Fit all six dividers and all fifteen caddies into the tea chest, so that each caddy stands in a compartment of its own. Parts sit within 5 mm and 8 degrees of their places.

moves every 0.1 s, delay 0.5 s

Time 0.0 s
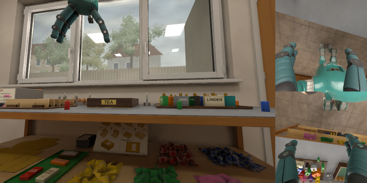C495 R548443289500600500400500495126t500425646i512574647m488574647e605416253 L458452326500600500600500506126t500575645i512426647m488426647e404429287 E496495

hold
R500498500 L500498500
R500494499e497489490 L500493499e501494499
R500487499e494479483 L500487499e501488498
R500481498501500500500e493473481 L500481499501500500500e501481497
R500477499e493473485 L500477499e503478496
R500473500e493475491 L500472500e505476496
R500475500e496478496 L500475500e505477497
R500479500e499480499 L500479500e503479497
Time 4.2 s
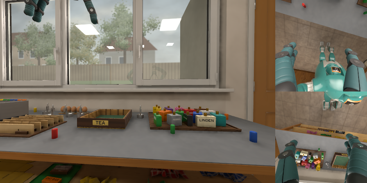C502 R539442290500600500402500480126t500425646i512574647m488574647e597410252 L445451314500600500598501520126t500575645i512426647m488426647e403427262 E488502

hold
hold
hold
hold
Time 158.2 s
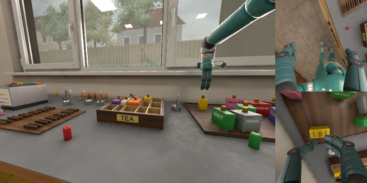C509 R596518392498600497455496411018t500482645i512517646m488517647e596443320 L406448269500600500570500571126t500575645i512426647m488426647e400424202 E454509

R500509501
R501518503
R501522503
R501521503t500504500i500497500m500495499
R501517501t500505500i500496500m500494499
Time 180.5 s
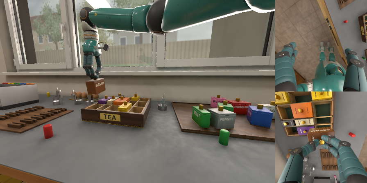C509 R452503370501600506474506404003t500489645i512508646m488509647e520457339 L406449269500600500570501571126t500575645i512426647m488426647e400424202 E454509

hold
hold
hold
hold
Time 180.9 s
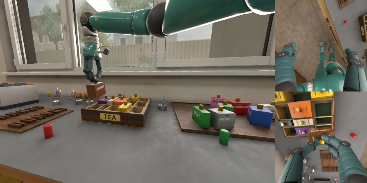C509 R452507370501600506474506404003t500489645i512508646m488509647e520459340 L406449269500600500570501571126t500575645i512426647m488426647e400424202 E454509

hold
R499505497499499500500
R498510495498499501500
R498514495
R499514496499500502500
R500513498
R500512499
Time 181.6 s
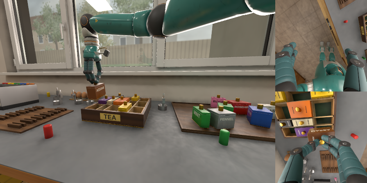C509 R452508370501600506474506404003t500489645i512508646m488509647e520459340 L406449269500600500570501571126t500575645i512426647m488426647e400424202 E454509

R500512500
R500511499
R500507499499500500500
R499505499497500500500
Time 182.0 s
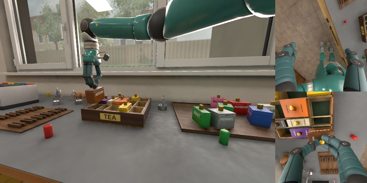C509 R451513368500600503475503403003t500489645i512508646m488509647e521462341 L406449269500600500570501571126t500575645i512426647m488426647e400424202 E454509

R500507502495500501500
R501509505494500502500
R501506504495500502500
hold
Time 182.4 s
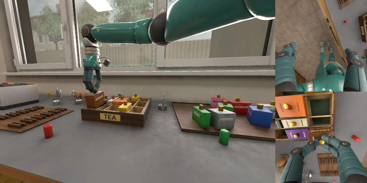C509 R451519368499600503475503403003t500489645i512508646m488509647e522465341 L406449269500600500570501571126t500575645i512426647m488426647e400424202 E454509

R500500500
hold
R500501500
R500507501
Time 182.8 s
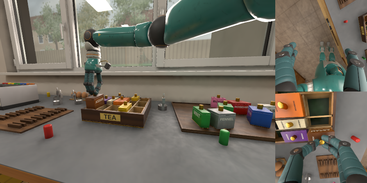C509 R451522369498600497475496403003t500489645i512508646m488509647e521467341 L406449269500600500570501571126t500575645i512426647m488426647e400424202 E454509

R501514501499500500500
R501517501
R500515501m500492496
R500509500t500506497i500497498m500496497
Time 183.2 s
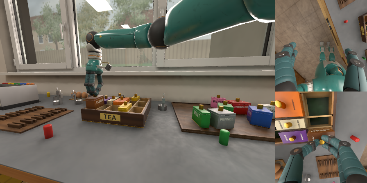C509 R451522369497600495475494403003t500489645i512508646m488509647e521467341 L406449269500600500570501571126t500575645i512426647m488426647e400424202 E454509

Rt500499499i500503500m500503499
Rt500494500i500508500m500507500
Rt500493501i500508501m500507501
Rt500494501i500507501m500506500
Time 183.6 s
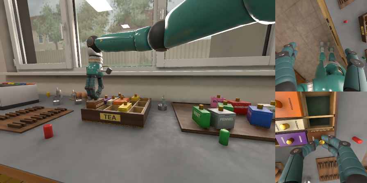C509 R451527369497600494475493403003t500489645i512508646m488509647e521470341 L406449269500600500570501571126t500575645i512426647m488426647e400424202 E454509

Rt500497500i500503500m500503500
Rt500499500m500501500
hold
Rt500501500
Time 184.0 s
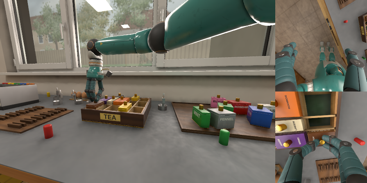C509 R451530369497600494475493403008t500487645i512512646m488512646e521471341 L406449269500600500570501571126t500575645i512426647m488426647e400424202 E454509

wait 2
R500490500
R502479500
R511473502
R524476504500501500500
R539484507500504500500
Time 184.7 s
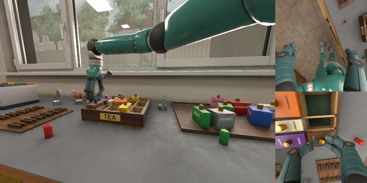C509 R451530369497600494475493403018t500482645i512517646m488518647e521471341 L406449269500600500570501571126t500575645i512426647m488426647e400424202 E454509

R549493508500508500500
R553499509500512500500
R551500508500516501500
R549500508500518501500
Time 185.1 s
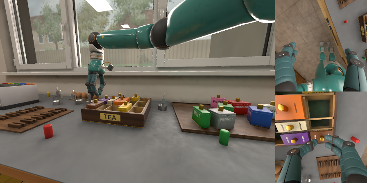C509 R455521370497600494475494403018t500482645i512517646m488518647e523468342 L406449269500600500570500571126t500575645i512426647m488426647e400424202 E454509

R549500508500518501500
R549500508500518501500
R549500508501518500500
R548500508501518500500
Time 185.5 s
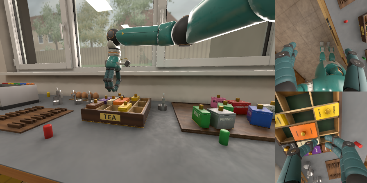C509 R475518373496600495462494408018t500482645i512517646m488518647e543465345 L406449269500600500570500571126t500575645i512426647m488426647e400424202 E454509

R548500508501518501500
R548500508500518501500
R548501508500518500500
R549501508501518500500
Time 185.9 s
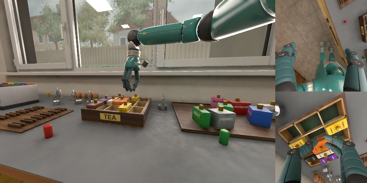C509 R496518376493600498438494421018t500482645i512517646m488518647e564461342 L406449269500600500570500571126t500575645i512426647m488426647e400424202 E454509

R549500508501518500500
R548499508501518500500
R548500508501518500500
R549500509501518500500
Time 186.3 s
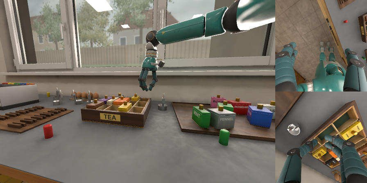C509 R517518380492600501420494441018t500482645i512517646m488518647e580456335 L406449269500600500570500571126t500575645i512426647m488426647e400424202 E454509

R548500509501518500500
R548500508501518500500e514492484
R549500508501518500500
R548500508502518500500
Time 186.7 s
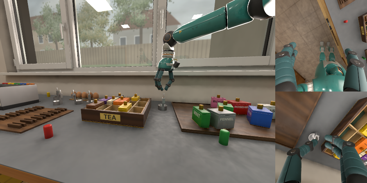C509 R538518383492600505407495464018t500482645i512517646m488518647e592450327 L406449269500600500570500571126t500575645i512426647m488426647e400424202 E454509

R548501508501518499500
R548500509501518499500
R548500508501518499500
R548500508501518499500
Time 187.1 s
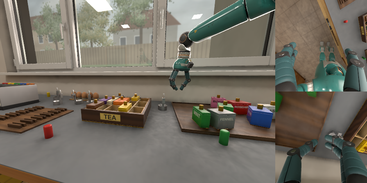C509 R559518387494599509401495490018t500482645i512517646m488518647e599445319 L406449269500600500570500571126t500575645i512426647m488426647e400425202 E454509

R548500508501519499500
R548500509501518499500
R549500509501517499500e501506503
R548501509501513499500
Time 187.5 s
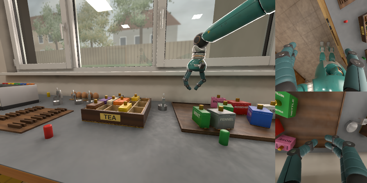C509 R580518390498599512402496517018t500482645i512517646m488518647e602442314 L406449269500600500570500571126t500575645i512426647m488426647e400425202 E454509

R545501508501509499500
R537501506500506499500
R526501504
R513502503
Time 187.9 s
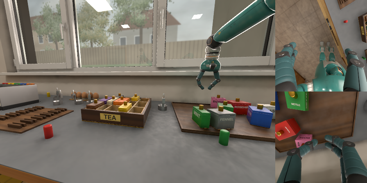C509 R601518394502599513410496543018t500482645i512517646m488518647e602442313 L406449269500600500570500571126t500575645i512426647m488426647e400425202 E454509

R504501501
R500501500
hold
hold
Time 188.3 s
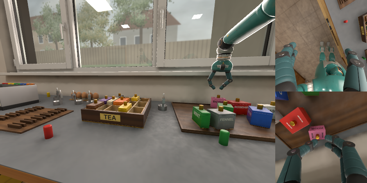C509 R619518396504599513416497554018t500482645i512517646m488517647e601446316 L406449269500600500570500571126t500575645i512426647m488426647e400425202 E454509

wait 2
R502509500
R503518499500499500500
R503521500
R503519501t500504500i500497500m500495500
R502516501i500496500
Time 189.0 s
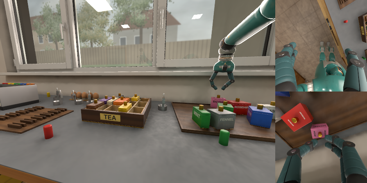C509 R621519397505599513416497554018t500482645i512517646m488517647e601447318 L406449269500600500570501571126t500575645i512426647m488426647e400425202 E454509

R501513501t500504500i500496500m500495500
R501507501t500504500i500496500m500494500
Rt500504500i500496500m500495500
Rt500504500i500496500m500494499
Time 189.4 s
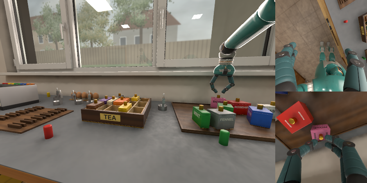C509 R622525397505599513415497553018t500482645i512517646m488517647e600448319 L406449269500600500570501571126t500575645i512426647m488426647e400425202 E454509

Rt500502499i500499499m500498499
Rt500505497i500496498m500496498
Rt500509496i500493497m500493497
Rt500510495
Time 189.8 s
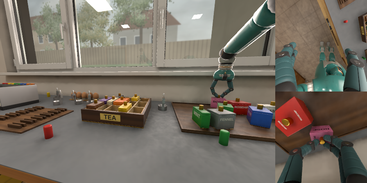C509 R623530397505599513415497553008t500487645i512513646m488511647e599450321 L406449269500600500570501571126t500575645i512426647m488426647e400425202 E454509

Rt500510496i500492497m500493497
R500498500
R500489500
R500478500
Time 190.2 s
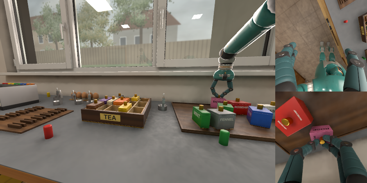C509 R623530397505599513415497553006t500488645i512512646m488510647e599450321 L406449269500600500570501571126t500575645i512426647m488426647e400425202 E454509

R500464499
R499454499
R493451500
R484456500500499500500e503493492
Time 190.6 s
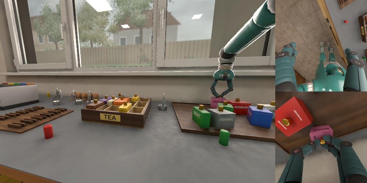C509 R623530397505599513415497553003t500490645i512512646m488508646e599450321 L406449269500600500570501571126t500575645i512426647m488426647e400425202 E454509

R469469501500495500500
R458483502500491500500
R457493502500487499500
R463498501500484499500
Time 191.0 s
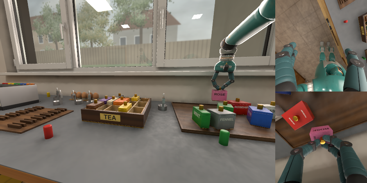C509 R622516397505599513416497553003t500490645i512512646m488508646e600446318 L406449269500600500570501571126t500575645i512426647m488426647e400425202 E454509

R467500501499482499500
R467500501499482499500
R466500501500482500500i500491496m500495498
R467500501500482500500
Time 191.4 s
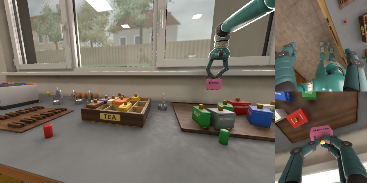C509 R610502398504599514412497548003t500490645i512512646m488508646e601443315 L406448269500600500570501571126t500575645i512426647m488426647e400424202 E454509

R468500501500482499500
R467500501500481499500
R468499502500482499500
R467500502500482499500
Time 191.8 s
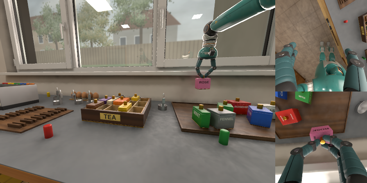C509 R595502398503599514403499524003t500490645i512512646m488508646e600443316 L406448269500600500570501571126t500575645i512426647m488426647e400424202 E454509

R468500501500482499500
R467500501500482500500
R468499501501482499500
R467500501501482499500
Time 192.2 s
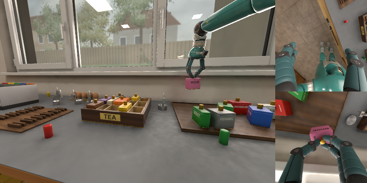C509 R581502399500599514400500497003t500490645i512512646m488508646e599444318 L406448269500600500570501571126t500575645i512426647m488426647e400424202 E454509

R468500501501482499500
R467500502500482499500
R467499501500482499500
R467499501501482500500
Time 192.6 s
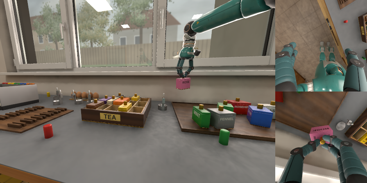C509 R567502400497599514404502471003t500490645i512512646m488508646e596446322 L406448269500600500570501571126t500575645i512426647m488426647e400424202 E454509

R468500501501482500500
R468500502501482499500
R468500502501482499500e482504511
R467500501501482499500e482504510
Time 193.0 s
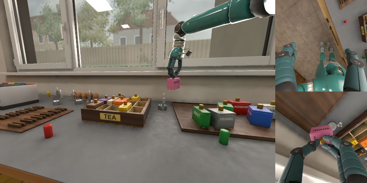C509 R553502400496599513416504446003t500490645i512512646m488508646e591450327 L406448269500600500570501571126t500575645i512426647m488426647e400424202 E454509

R467499501502482500500
R468500501501482500500
R466499502501482500500
R463499502501483500500
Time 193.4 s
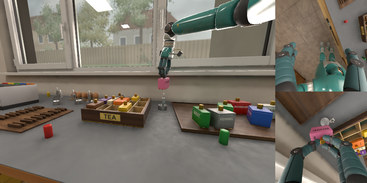C509 R539502401493599513434505425003t500490645i512512646m488508646e585454332 L406448269500600500570501571126t500575645i512426647m488426647e400424202 E454509

R463500501501488500500
R467500501501493500500
R480500501501497500500
hold
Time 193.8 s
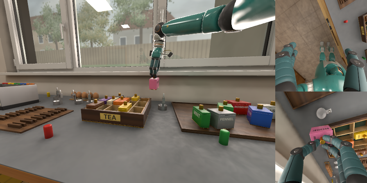C509 R524502402490599512456507410003t500490645i512512646m488508646e576456337 L406449269500600500570501571126t500575645i512426647m488426647e400424202 E454509

R500500500500500500500
hold
Ri500490496m500496499
B507504500
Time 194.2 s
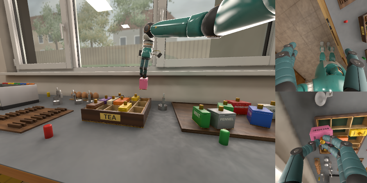C509 R509502402489599511474508404003t500490645i512512646m488508646e565459341 L406449269500600500570501571126t500575645i512426647m488426647e400424202 E454509

B519512501
B532520502
B542526503
R496500501500500499500 B548530504
